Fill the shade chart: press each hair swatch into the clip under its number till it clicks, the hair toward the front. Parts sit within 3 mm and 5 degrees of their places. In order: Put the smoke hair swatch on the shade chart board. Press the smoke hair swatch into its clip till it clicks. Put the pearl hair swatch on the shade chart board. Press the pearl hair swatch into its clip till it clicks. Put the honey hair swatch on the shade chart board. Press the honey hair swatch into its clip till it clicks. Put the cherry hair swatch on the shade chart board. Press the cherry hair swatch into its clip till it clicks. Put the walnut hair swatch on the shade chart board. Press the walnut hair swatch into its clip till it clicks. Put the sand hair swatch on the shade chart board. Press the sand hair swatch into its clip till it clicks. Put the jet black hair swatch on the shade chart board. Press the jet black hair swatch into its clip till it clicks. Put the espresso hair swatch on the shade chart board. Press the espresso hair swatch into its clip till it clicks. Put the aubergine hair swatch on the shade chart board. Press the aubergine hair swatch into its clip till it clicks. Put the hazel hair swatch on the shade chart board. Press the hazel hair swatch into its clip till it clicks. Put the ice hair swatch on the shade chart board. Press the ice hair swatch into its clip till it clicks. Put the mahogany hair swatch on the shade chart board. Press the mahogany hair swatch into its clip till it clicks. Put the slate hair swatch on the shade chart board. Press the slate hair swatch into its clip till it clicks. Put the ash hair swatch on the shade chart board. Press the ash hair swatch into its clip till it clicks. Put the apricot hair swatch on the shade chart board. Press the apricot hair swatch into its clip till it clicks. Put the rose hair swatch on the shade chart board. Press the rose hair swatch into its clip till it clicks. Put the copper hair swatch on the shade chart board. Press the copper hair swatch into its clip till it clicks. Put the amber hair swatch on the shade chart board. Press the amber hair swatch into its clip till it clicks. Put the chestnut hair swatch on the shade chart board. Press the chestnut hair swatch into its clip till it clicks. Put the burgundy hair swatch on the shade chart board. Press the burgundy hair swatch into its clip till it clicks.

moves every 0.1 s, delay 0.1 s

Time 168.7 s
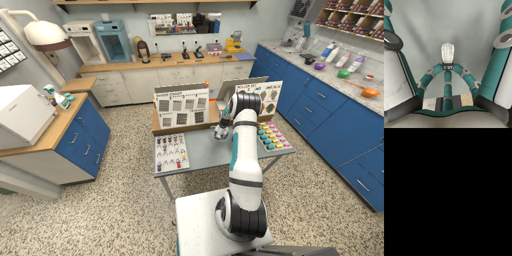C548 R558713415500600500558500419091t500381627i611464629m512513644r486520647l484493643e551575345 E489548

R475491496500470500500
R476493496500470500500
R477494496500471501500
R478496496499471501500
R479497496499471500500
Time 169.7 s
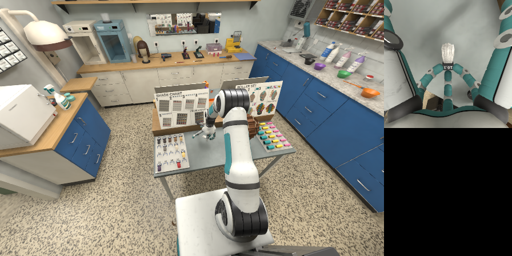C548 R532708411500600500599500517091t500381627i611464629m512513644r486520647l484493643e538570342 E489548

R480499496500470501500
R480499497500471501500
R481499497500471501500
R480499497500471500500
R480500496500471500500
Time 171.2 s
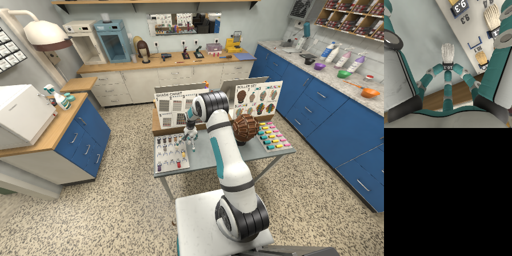C548 R497709406500600500472500596091t500381627i611464629m512513644r486520647l484493643e519572340 E489548

R472506496500471501500
R472509496501473500500
R477511496501481500500
R484510497500490501500
R492507498
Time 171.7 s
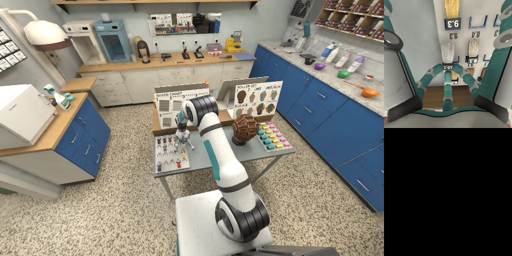C548 R483714404500600500430500571091t500381627i611464629m512513644r486520647l484493643e512577340 E489548

R498503499
R501501499
hold
hold
hold
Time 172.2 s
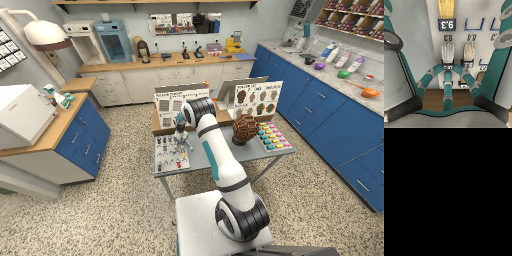C548 R480716404500600500428500569091t500381627i611464629m512513644r486520647l484493643e510579341 E489548

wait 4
R502499500
hold
hold
hold
R500502499500499499500
R500504499
R501504500500499500500
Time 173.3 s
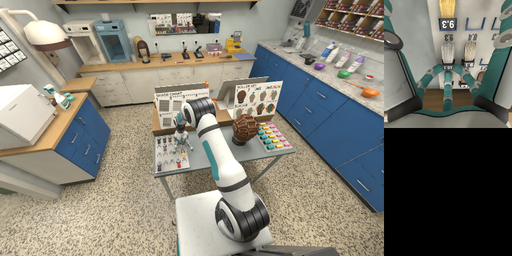C548 R480717404500600500427500569091t500381627i611464629m512513644r486520647l484493643e510580341 E489548

R501502500
R501501499
hold
hold
hold
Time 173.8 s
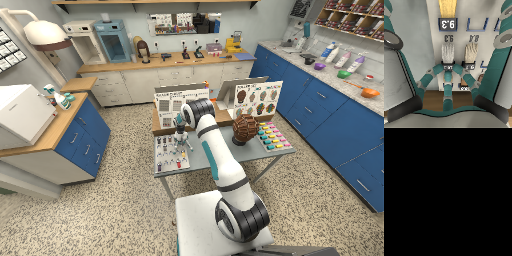C548 R480719404500600500427500568091t500381627i611464629m512513644r486520647l484493643e510581341 E489548

hold
Rm504505499l494498499
hold
Rm504505499l494498499
Rm504507500l493498499
Rm502505502l494499503
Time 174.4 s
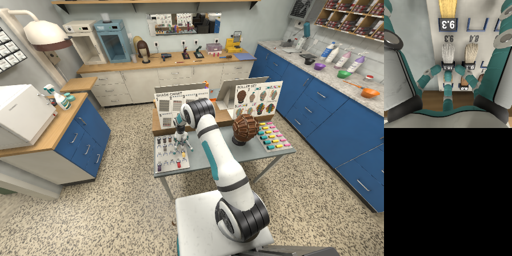C548 R480719404500600500427500568095t500381627i611464629m515518643r486520647l478491642e510581341 E489548

Rm500503503l497500503
Rm498500502
Rm496499502l500501501
Rm497500502
Rm499501502
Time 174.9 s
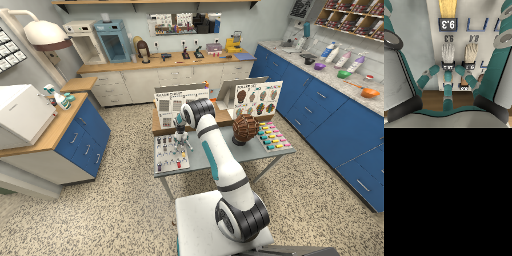C548 R480719404500600500427500568095t500381627i611464629m513520645r486520647l474491645e510581341 E489548

Rm504503503
Rm507505502
R501498499m510506501
R501489495m510504500
R502482490m510503499
R503488487m504502499l501500501
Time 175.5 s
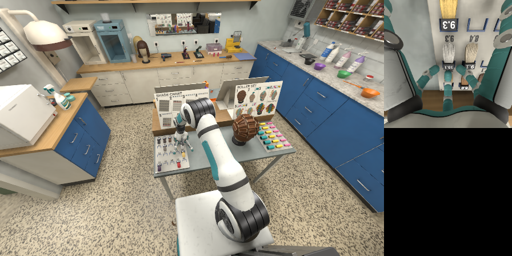C548 R481717403500600500427500568099t500381627i611464629m519523646r486520647l474491645e510579340 E489548

R504500487m496499500
R502507494m493498501l501501501
R500508502
R500509503
R501510500m498499500r498504503
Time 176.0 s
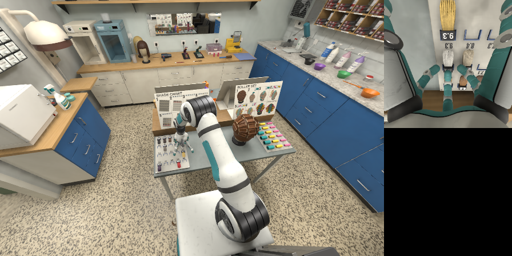C548 R481716400500600500427500568096t500381627i611464629m518522646r487517645l474491646e510577339 E489548

Rr497507504
Rr496509505
Rr495511505
Rr494512506
R502505496r494512505
R502498494r495512505
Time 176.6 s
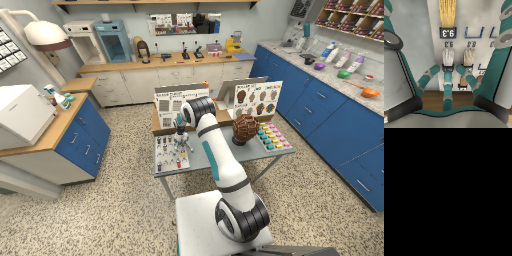C548 R481717401500600501427499568094t500381627i611464629m516521646r489515642l475492646e510578340 E489548

R503489492
R504476495499501500500r498507504
R506465499500503500500r500500503
R515458504500505500500r501496501
R525456507500508500500r501495500l500500501
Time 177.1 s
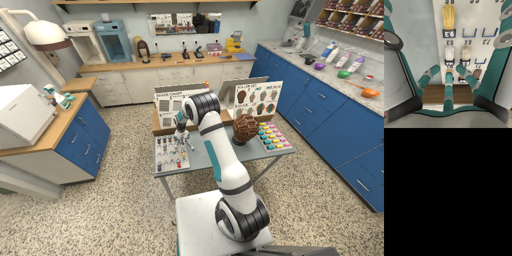C548 R483706399500600500429500570101t500381627i611464629m516521646r484525648l475492646e512570336 E489548

R535462511500509500500r501495499
R542471513499509500500
R545481515499509500500
R545488515500508500500
R539494511500505500500
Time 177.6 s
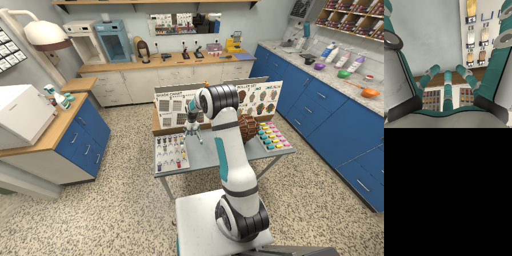C548 R503690406500600500441500581097t500381627i611464629m516521646r485520647l475492647e524560332 E489548

R529497508
R516498504500501499500
hold
hold
hold
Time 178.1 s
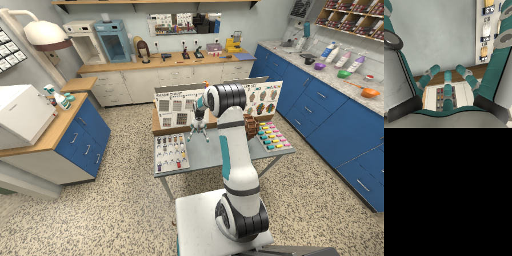C548 R513689410500600500444500583097t500381627i611464629m516521646r486520647l475492647e529560334 E489548

hold
B500501499
B499507493
B499520482
B499534469
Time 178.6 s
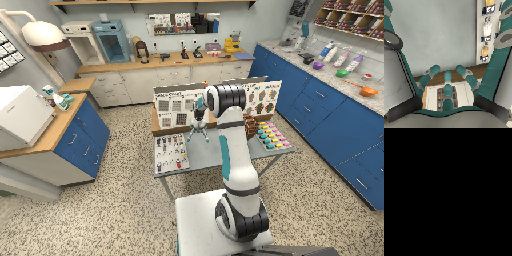C548 R512689409500600500444500583097t500381627i611464629m516521646r486520647l475492647e528560334 E489548

B499545459
B498552453
B498554451
B499552452
B499545458
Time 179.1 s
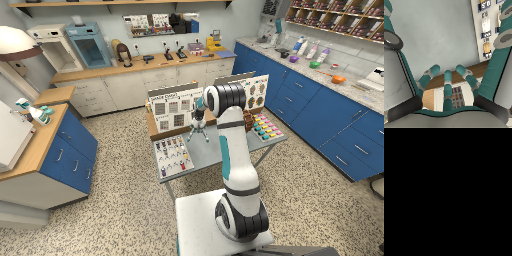C548 R513689410500600500444501583097t500381627i611464629m516521646r486520647l475492647e531560335 E489548

B502538466
B503526478
B501513490
B497509492
B493516484
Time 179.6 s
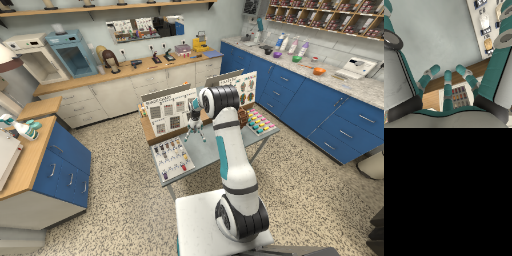C548 R504691412501600500444501583097t500381627i611464629m516521646r485520647l475492647e518565339 E489548

B489528472
R495501500 B486538463
B485546457
B487549454
B489548454
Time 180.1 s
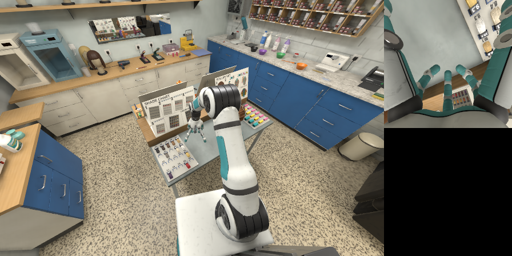C548 R509690411502600500444501583097t500381627i611464629m516521646r485520647l475492647e527562337 E489548

B488543459
B488535467
B490525477
B494514488
B497507494
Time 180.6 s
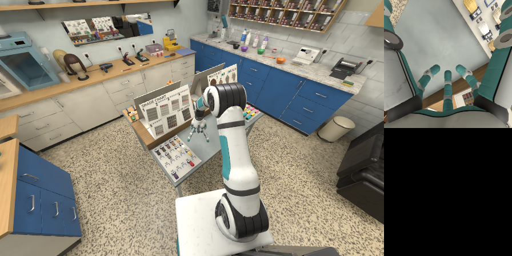C548 R514689410500600500445500583097t500381627i611464629m516521646r485520647l475492647e531560335 E489548

B496510491
B492520482
B487530472
B484538465
B482544459
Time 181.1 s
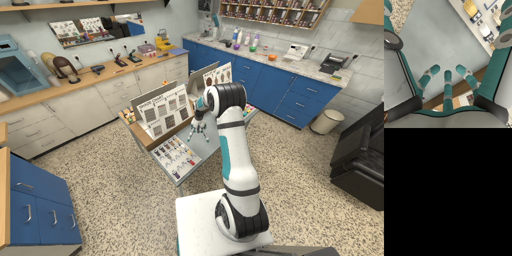C548 R513689409500600500444500583097t500381627i611464629m516521646r485520647l475492647e529560334 E489548

B481548454
B481549452
B481549453
B482547455
B483542459
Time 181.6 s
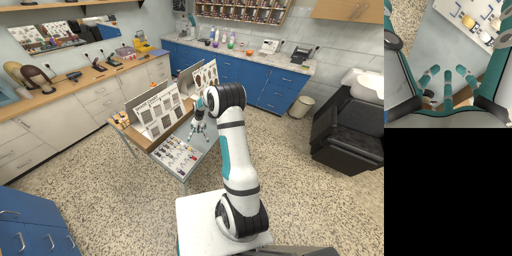C548 R513689410500600500444501583097t500381627i611464629m516521646r485520647l475492647e530560335 E489548

B486535466
B489527474
B493518483
B496508492
B498506494
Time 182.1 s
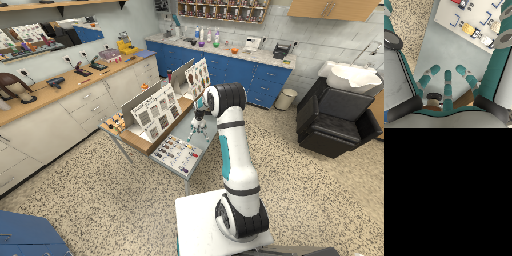C548 R514689410500600500444501583097t500381627i611464629m516521646r485520647l475492647e530560335 E489548

B497514487
B494526476
B492536468
B491544461
B490550455
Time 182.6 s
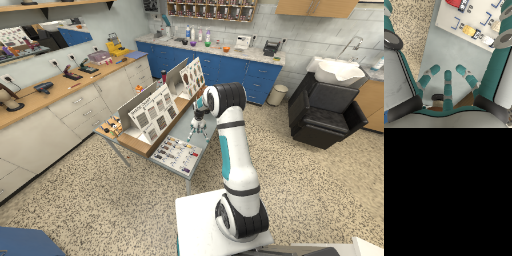C548 R513689409500600500444500583097t500381627i611464629m516521646r485520647l475492647e530560334 E489548

B489553452
B489553451
B490551453
B491546457
B492539464
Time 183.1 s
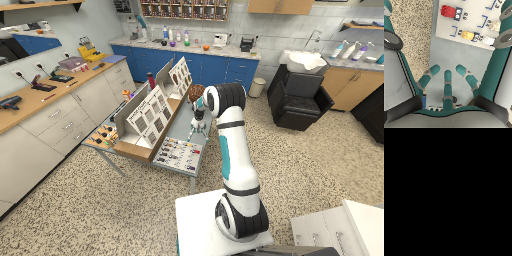C548 R513689410500600500444500583097t500381627i611464629m516521646r485520647l475492647e531560335 E489548

B493530472
B495520482
B498509492
hold
hold
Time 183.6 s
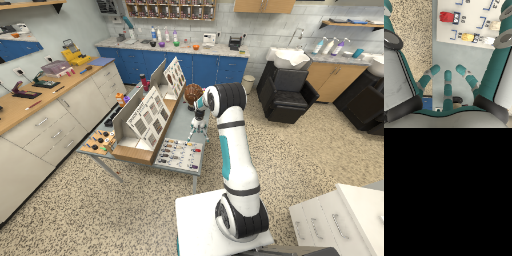C548 R514689410500600500444500583097t500381627i611464629m516521646r485520647l475492647e530560334 E489548

hold
hold
hold
hold
hold
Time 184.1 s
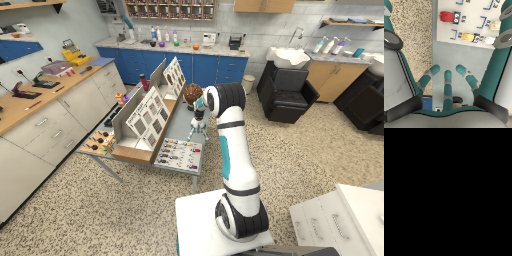C548 R513689410500600500444501583097t500381627i611464629m516521646r485520647l475492647e529560334 E489548

hold
B500506495
B499516486
B499529475
B499540466
B499549459
